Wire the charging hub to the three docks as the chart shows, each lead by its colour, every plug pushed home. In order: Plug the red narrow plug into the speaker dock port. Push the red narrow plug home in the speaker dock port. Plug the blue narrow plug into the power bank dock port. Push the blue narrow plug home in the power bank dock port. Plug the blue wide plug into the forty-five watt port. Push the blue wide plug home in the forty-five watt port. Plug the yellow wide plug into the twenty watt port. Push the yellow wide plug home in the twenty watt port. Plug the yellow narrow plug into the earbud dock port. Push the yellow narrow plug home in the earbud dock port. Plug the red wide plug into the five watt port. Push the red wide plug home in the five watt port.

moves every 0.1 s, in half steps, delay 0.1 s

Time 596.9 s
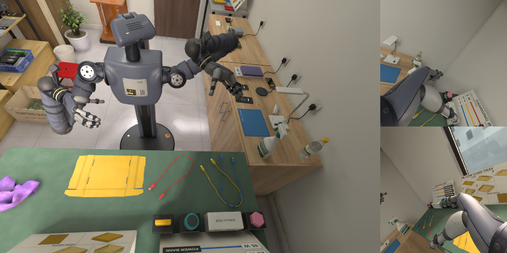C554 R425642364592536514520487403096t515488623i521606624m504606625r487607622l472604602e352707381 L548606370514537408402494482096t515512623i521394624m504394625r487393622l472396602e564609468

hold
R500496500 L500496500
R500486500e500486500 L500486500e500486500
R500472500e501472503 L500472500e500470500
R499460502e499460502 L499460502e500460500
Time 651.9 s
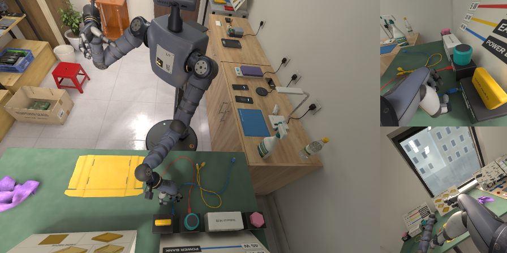C554 R421607419575536444445487417096t515488623i521606624m504606625r487607622l472604602e382672483 L506717293510589455402500479014t517474607i517432608m507457574r490460566l478461560e508688383

hold
L500500500
hold
hold
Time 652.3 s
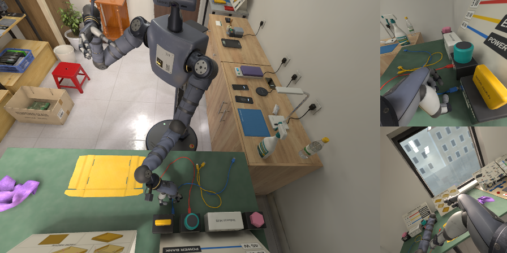C554 R421607419575536444445487417096t515488623i521606624m504606625r487607622l472604602e382672483 L506718293510589455402501478014t517474607i517432608m507457574r490460566l478461560e507687382

hold
L507510488502502501500
L516522478
L521538472500504500500
L520550474500508500500
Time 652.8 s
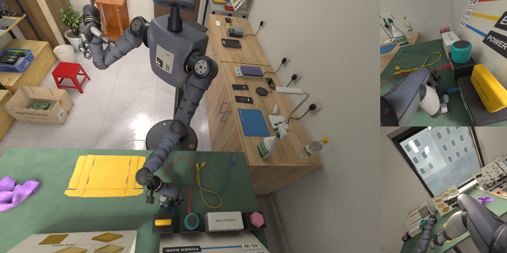C554 R420607419575536444445487417096t515488623i521606624m504606625r487607622l472604602e382672483 L508721290510589456402500479014t517474607i517432608m507457574r490460566l478461560e508686380

L513544484
L503530497499504502500
L497514501
hold
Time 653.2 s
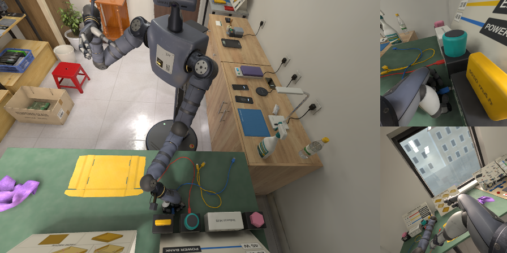C554 R421607419575536444445487417096t515488623i521606624m504606625r487607622l472604602e382672483 L511729286508589455401500483014t518474606i518433608m507457574r490460566l478461560e510686379

L499508502t499501500
Li499499500
Lt499496500i500504500
hold
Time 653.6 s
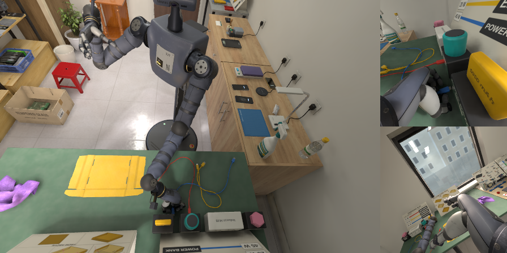C554 R421607419575536444445487417096t515488623i521606624m504606625r487607622l472604602e382672483 L511729287507589455401500483014t518474606i518433607m507457574r490460566l478461560e510686379

L499508502
Lt499497501i500504501
Li500504501
Li500504501
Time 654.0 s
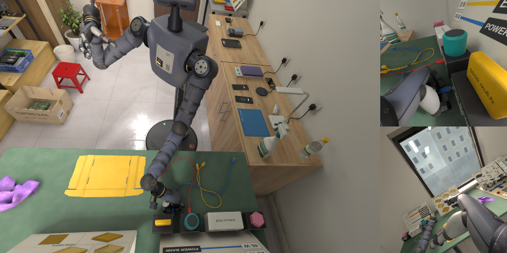C554 R421607419575535444445487417096t515488623i521606624m504606625r487607622l472604602e382672483 L511729287507589455401500483008t518470606i518437607m507457574r490460566l478461560e510686379

Lt500497500i501505500
Lt500497500i501505500
Lt499496500i500505500
Lt499498499i500503499
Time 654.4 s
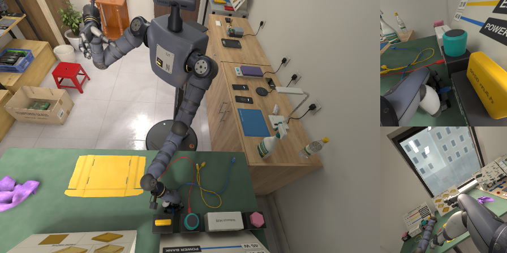C554 R421607419575535444445487417096t515488623i521606624m504606625r487607622l472604602e382672483 L511729287507589455401500483003t518467606i519442608m507457574r490460566l478461560e510686379

Lt501490494i502509494m500500497r500500498l501500498
Lt502483490i504515489r500500497
Lt502481489i504517488m500500497r500500497l501500497
Lt501480488i504519488m500500497r500500497
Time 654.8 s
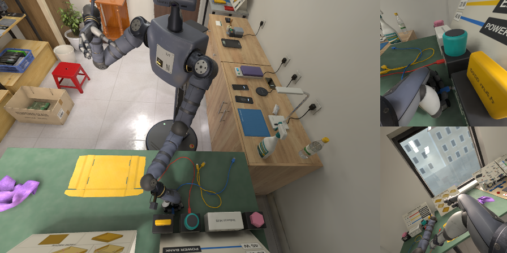C554 R421607419575536444445487417096t515488623i521606624m504606625r487607622l472604602e382672483 L511729287507589455401500483002t519467606i518443607m507457572r490460564l479461558e510686379

Lm500500497r500500497l500500498
Lm500500497r500500497l500500498
hold
Lm500500497r500499497l500499498
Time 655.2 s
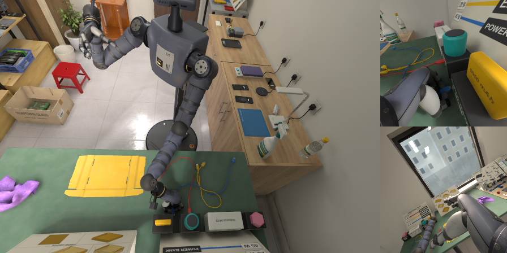C554 R421607419575536444445487417096t515488623i521606624m504606625r487607622l472604602e382672483 L511729287508589455401500483001t519466606i518443607m507457568r490460560l479460555e510686379

L500504504
L499496508500502500500m500500497r500499498l500499498
L493484517500504500500
L484470523500506500500t501482489i504517488m500499498r499499498l500499498
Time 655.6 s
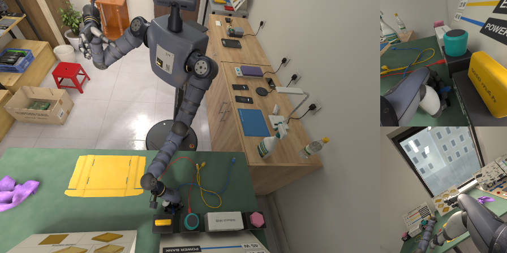C554 R421608418575536444445487417096t515488623i521606624m504606625r487607622l472604602e382672483 L510729288507589455401500484001t519466607i518443608m507457565r490459558l479459553e511687380

L459462531500508500500t500486492i503514491m500499498e493510521
L439462531500510500500t499491495i502510495l500499498
L450474510500508500500t499489494i502511493m500499499r500499499
L476488485500506500500t500490494
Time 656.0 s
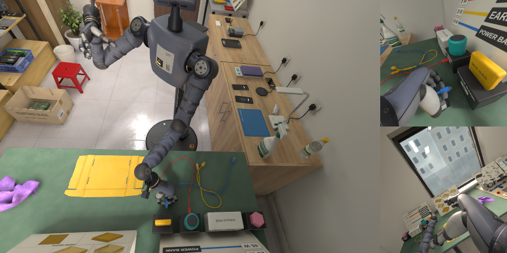C554 R421607419575536444445487417096t515488623i521606624m504606625r487607622l472604602e382672483 L501721294504589455400500491002t518466606i518443608m507456563r490458556l478458551e509689385

Lt501491495i502510494r500499499
L500500496r500499500
Ll500500501
hold
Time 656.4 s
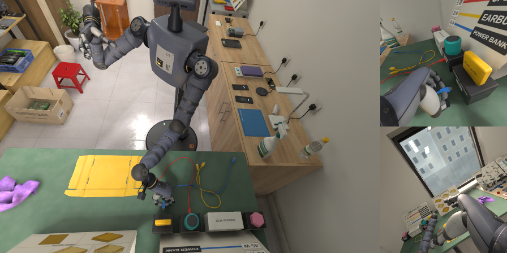C554 R421607418575536444445487417096t515488623i521606624m504606625r487607622l472604602e382672483 L499720291503589455400500493002t518466606i518443608m507455562r490457555l478458550e507688383

hold
hold
hold
hold
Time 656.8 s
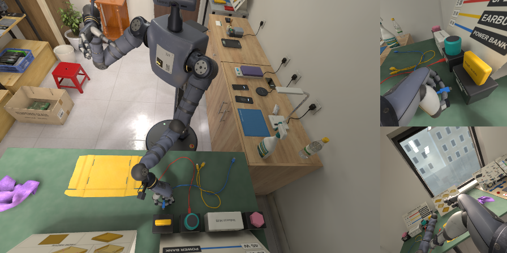C554 R421607419575536444445487417096t515488623i521606624m504606625r487607622l472604602e382672483 L499720291503589455400500493002t518466606i518443608m507455562r490457556l478458551e507688383

hold
hold
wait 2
L505498487
L507498477
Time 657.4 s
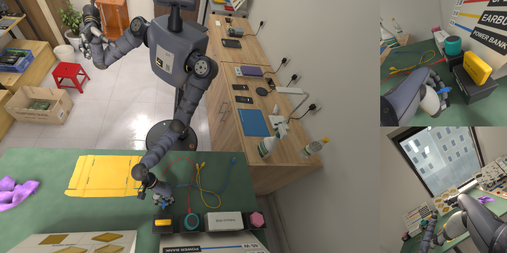C554 R421607419575536444445487417096t515488623i521606624m504606625r487607622l472604602e382672483 L499720291503589455400500493002t518466606i518443608m507455562r490457556l478458551e507688383

L506498476
L503500482
L501500487
L499500491
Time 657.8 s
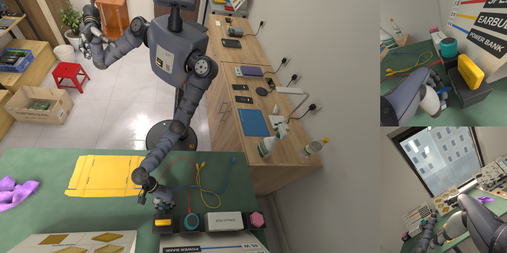C554 R421607419575536444445487417096t515488623i521606624m504606625r487607622l472604602e382672483 L500720287503589455400500493002t518466606i518443608m507455562r490457556l478458551e507685379

L499500493
L496500494
L497498492i502511493
L499498491t501488494i503513491
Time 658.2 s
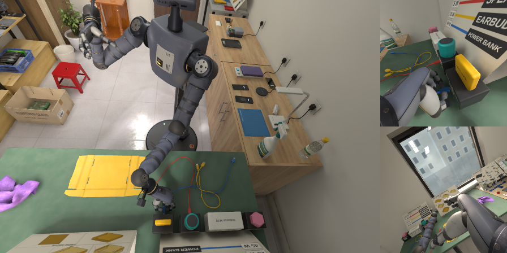C554 R421607419575536444445487417096t515488623i521606624m504606625r487607622l472604602e382672483 L500720285503589455400500493002t518466606i518442608m507455562r490457556l478458551e506684378

L499500491t502486493i503515490
L498500490t503485492i504517489
L500500489t503483490i504518487
L501500487t503481489i504520485
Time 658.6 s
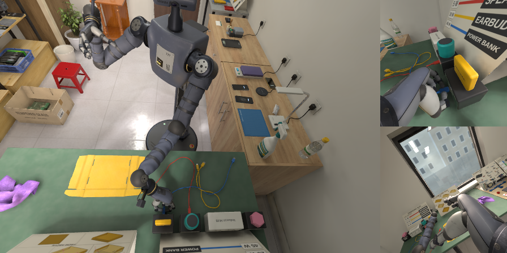C554 R421607419575536444445487417096t515488623i521606624m504606625r487607622l472604602e382672483 L500720285503589455400500493002t517466606i518442608m507455562r490457556l478458551e506683377

L500500485
L498500484
L498500484t505481489
hold
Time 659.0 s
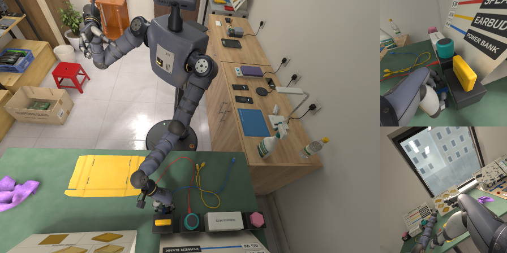C554 R421607419575535444445486417096t515488623i521606624m504606625r487607622l472604602e382672483 L500720284503589455400500493002t515466606i519442608m507455562r490457556l478458551e506682376

L499498487
hold
hold
L500500496t505486493i503516490
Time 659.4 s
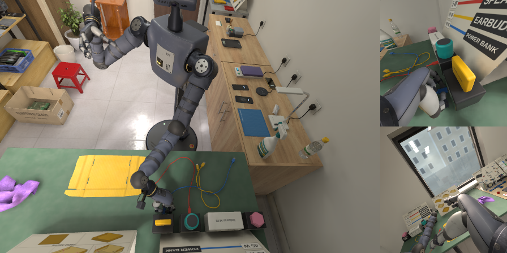C554 R421607419575535444445486417096t515488623i521606624m504606625r487607622l472604602e382672483 L500720283503589455400500493002t515466606i519442608m507455562r490457556l478458551e506682376

L500500500t502495498i501506497
L499500502t500501500i500499500
Lt500502500i500498500
L498502504t500504501i500496500
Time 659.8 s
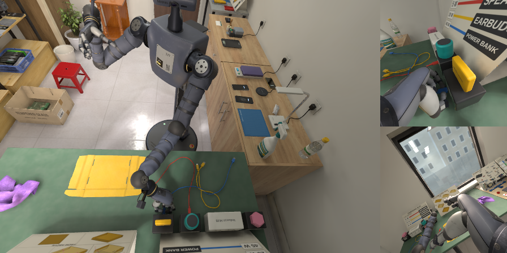C554 R421607419575536444445487417096t515488623i521606624m504606625r487607622l472604602e382672483 L500720283503589455400500493002t515466606i519442609m507455562r490457556l478458551e506683377

L499504508t500504500i500496500
L498506510t500502500
L498504510i499497500m500501503r500501502l500501501
L499502508t501500500i499499499m500501506r500504503l501502505
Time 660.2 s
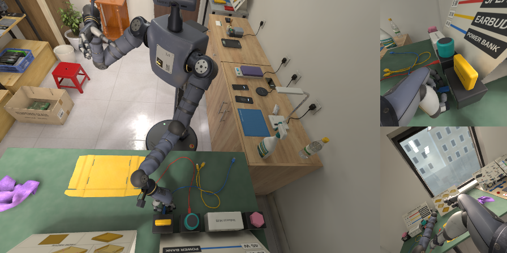C554 R421607419575536444445487417096t515488623i521606624m504606625r487607622l472604602e382672483 L500721285503589455400500493009t515470606i519437609m507455562r490457556l478458551e506684378

Lt502500500r500501505l501501503
L500500500m499500506r500501503l501501505
Lm499500506r500499505l501501504
Lt501496500i500504500m500500506r500501506l501501504
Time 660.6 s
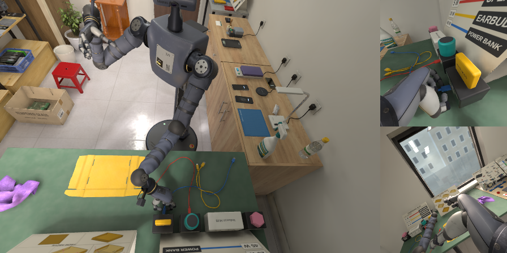C554 R421607419575536444445487417096t515488623i521606624m504606625r487607622l472604602e382672483 L499721286503589455400500493009t516470606i518436608m507456569r490459560l478460555e506684379

Lt501495500i501505500
Li501505500
Li500499499
hold
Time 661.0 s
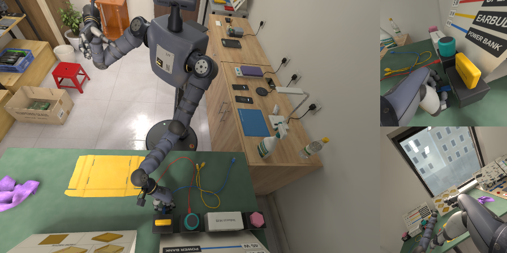C554 R421607419575536444445487417096t515488623i521606624m504606625r487607622l472604602e382672483 L500721286503589455400500493003t518466606i518440608m507456574r490460566l479461559e506684379

Lt500499499i500505498m500500499r500500499
Lt501492495i502513494m500500497r500500497l500500498
Lt502485491i504519490
Lt502482489i504519488m500500497r500500497l501500497
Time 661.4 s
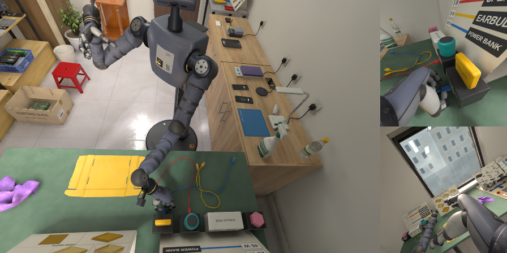C554 R421607419575536444445487417096t515488623i521606624m504606625r487607622l472604602e382672483 L500721286503589455400500493001t518465605i518442607m507456572r490460564l479461558e506684379

Lm500500497r500500497
Li504519488m500500497r500500497l501500498
Lm500500497r500500497l500500498
Lm500500497r500500497l500500498
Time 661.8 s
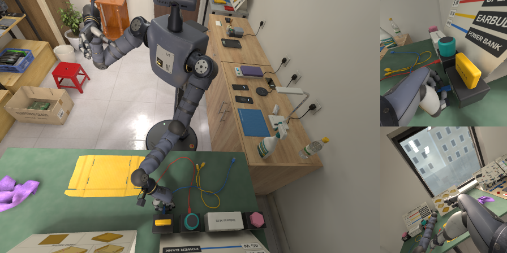C554 R421607419575536444445487417096t515488623i521606624m504606625r487607622l472604602e382672483 L500721286503589455400500493000t518464606i518442608m507456569r490460561l479461555e506684379

L500500496
L499498493m500500497r500499498l500499498
L500496494
L501496492m500500497r500499498l500499498
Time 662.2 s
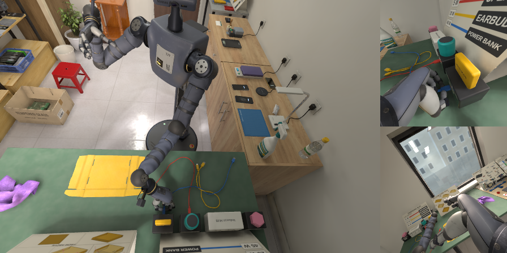C554 R421607419575536444445487417096t515488623i521606624m504606625r487607622l472604602e382672483 L500721286503589455400500493000t517464605i518442608m507456565r491460558l479460553e506684378

L498496490
L496496490
L499498487t504483489m500499499r499498499l500499499
L504500486
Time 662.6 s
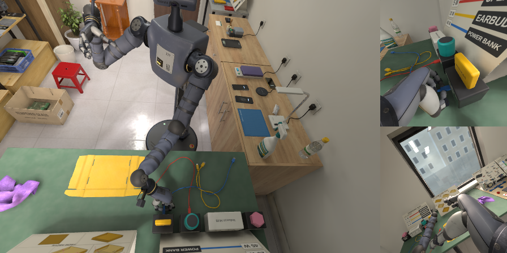C554 R421607419575536444445487417096t515488623i521606624m504606625r487607622l472604602e382672483 L499721285503589455400500493000t517464605i518442608m507456563r491459557l479459551e506683378

L499498487
L497498486
L499496487
L502496486
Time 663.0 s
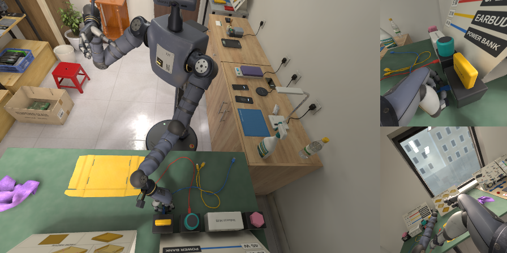C554 R421607419575535444445487417096t515488623i521606624m504606625r487607622l472604602e382672483 L499721285503589455400500493000t517464605i518442607m507455562r490458556l478458551e506683377

hold
hold
hold
L500498494t502491496i502510495
L500498500t501500500i500501500
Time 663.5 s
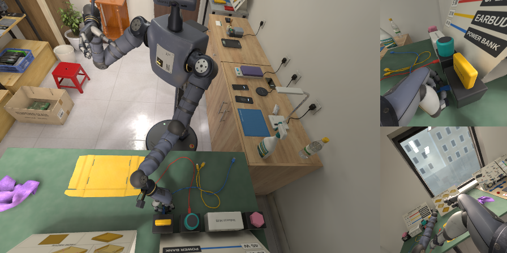C554 R421607419575535444445487417096t515488623i521606624m504606625r487607622l472604602e382672483 L499721285503589455400500493000t517464605i518442608m507455562r490458556l478458551e506683377

L499500502t500502500i500499500
L500500500t500503501i500498500
L500496500498500499500t500503501i500497500
L499490502496500498500t499505501i499495500m500501503r500501502l500501501
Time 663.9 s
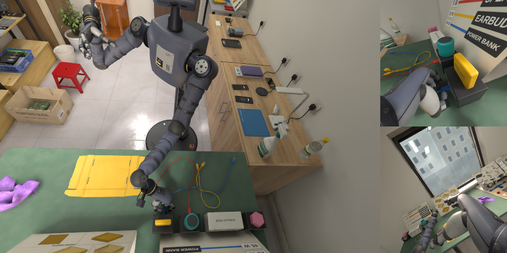C554 R421607419575536444445487417096t515488623i521606624m504606625r487607622l472604602e382672483 L499721285503589454400500493004t517467606i518440608m507455562r490458556l478458551e506683378

L500480506492500499500t500504500m500502507r500503503l501502505
L500470515486500498500m500501508r500501506l500501504
L499468534479500498500m500500506r500501504l501502504
L499472549475500498500m500500505l500501504
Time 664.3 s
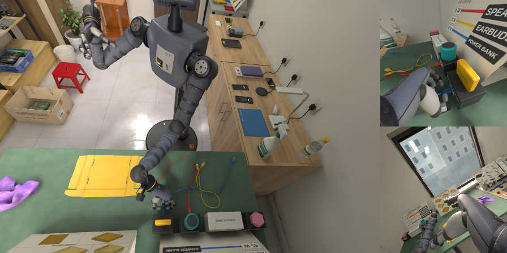C554 R421608418575536444445487417096t515488623i521606624m504606625r487607622l472604602e382672483 L499716287504585447400500493010t517471606i517435608m507457570r490460561l478460555e507686381

L499480543478500500500r500500502l501501504
L498488530487500499500r500500502
L501496513494498500500r500500502
Lr500500502
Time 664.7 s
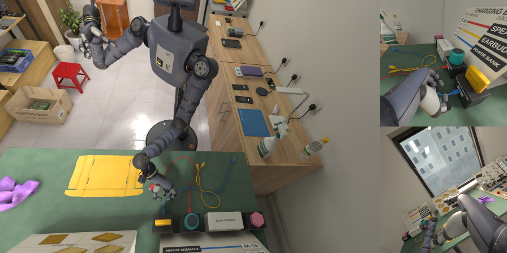C554 R421607419575536444445487417096t515488623i521606624m504606625r487607622l472604602e382672483 L499711295505577436400500493010t517471606i517435608m507457574r490460564l479461559e510693391

Lr500500502
hold
Le509500495
Le525500482
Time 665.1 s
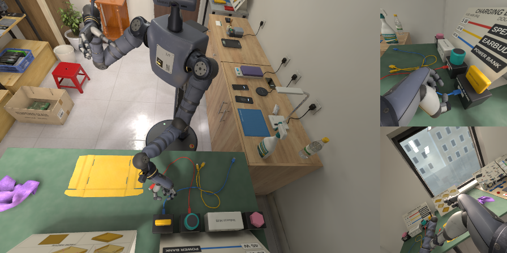C554 R421607419575536444445487417096t515488623i521606624m504606625r487607622l472604602e382672483 L499712295505577436400500492010t517471606i517435608m507457574r490460566l479461559e510693391

L501500498e540498471
Le546494467
Le547490466
Li500499500e545488465
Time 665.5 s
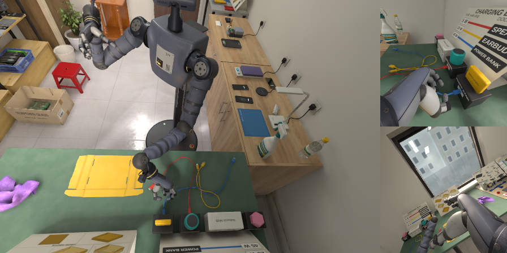C554 R421607419575536444445487417096t515488623i521606624m504606625r487607622l472604602e382672483 L499712295505576436400500492010t517471606i517435608m507457574r490460566l479461559e517693386

L505500504500506500500t500504500i500496500e545494480
L512500507498514499500e547506502
L523500512496522500500
L534500517495532502500
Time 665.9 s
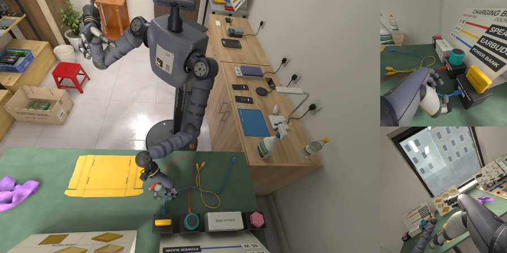C554 R420608419575536444445487417096t515488623i521606624m504606625r487607622l472604602e382672483 L500712296501576435400500499016t517475606i517431608m507457574r490460566l479461559e527692382

L539498521495536502500
L539498521493538501500
L537500520493538501500
L537500520495538502500e605486533
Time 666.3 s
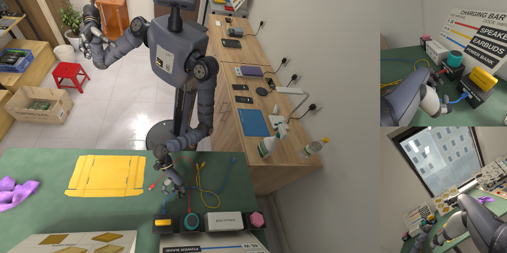C554 R421607419575536444445487417096t515488623i521606624m504606625r487607622l472604602e382672483 L509711300479572434405500530016t517475606i517431608m507457574r490460566l479461559e552695392

L535500519495538502500e606476532
L537500520495536502500e603468534
L539498521494536504500e600460535
L538498518494538504500e599450533
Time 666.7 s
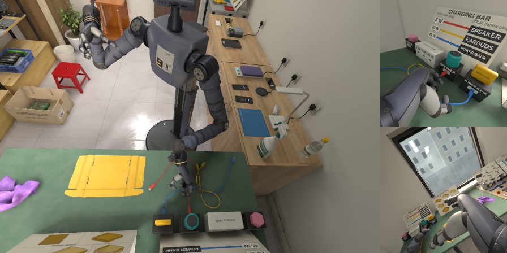C554 R421607419575536444445487417096t515488623i521606624m504606625r487607622l472604602e382672483 L515711304462569439415500552016t517475606i517431608m507457574r490460566l479461559e569691398

L538500518497538503500e593440531
L537498520497538503500e588432528
L537498520497538503500e580428527
L537500520497538503500e571426523
